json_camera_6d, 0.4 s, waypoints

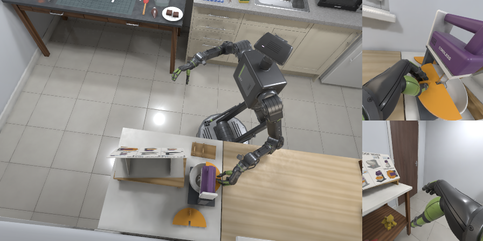R -2 -283 1638, -30 92 26, -86 -14 -50, 92, tips 15 -7 124, 21 100 126, 4 100 125, -12 101 122, -28 100 104. L 228 350 1385, -82 20 54, 10 -88 47, 3, tips 16 -37 124, 24 -55 126, 5 -55 125, -10 -43 56, -22 -42 51. Base. Camera 2295, 8 -45 -89
{"right": {"position": [-0.002, -0.283, 1.638], "rotation": [0.421, 0.374, -0.827, -0.856, -0.137, -0.498], "gripper": 0.092, "thumb": [0.015, -0.007, 0.124], "index": [0.021, 0.100, 0.126], "middle": [0.004, 0.100, 0.125], "ring": [-0.012, 0.101, 0.122], "little": [-0.028, 0.100, 0.104]}, "left": {"position": [0.228, 0.350, 1.385], "rotation": [-0.571, -0.436, -0.696, 0.095, -0.877, 0.471], "gripper": 0.003, "thumb": [0.016, -0.037, 0.124], "index": [0.024, -0.055, 0.126], "middle": [0.005, -0.055, 0.125], "ring": [-0.010, -0.043, 0.056], "little": [-0.022, -0.042, 0.051]}, "base": [0.000, 0.000, 0.000]}

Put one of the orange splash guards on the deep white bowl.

{"right": {"position": [-0.002, -0.282, 1.638], "rotation": [0.420, 0.375, -0.826, -0.857, -0.136, -0.497], "gripper": 0.092, "thumb": [0.015, -0.007, 0.124], "index": [0.021, 0.100, 0.126], "middle": [0.004, 0.100, 0.125], "ring": [-0.012, 0.101, 0.122], "little": [-0.028, 0.100, 0.105]}, "left": {"position": [0.228, 0.351, 1.387], "rotation": [-0.571, -0.435, -0.696, 0.095, -0.877, 0.470], "gripper": 0.004, "thumb": [0.016, -0.035, 0.124], "index": [0.024, -0.057, 0.126], "middle": [0.005, -0.057, 0.125], "ring": [-0.011, -0.042, 0.056], "little": [-0.021, -0.041, 0.052]}, "base": [0.000, 0.000, 0.000]}
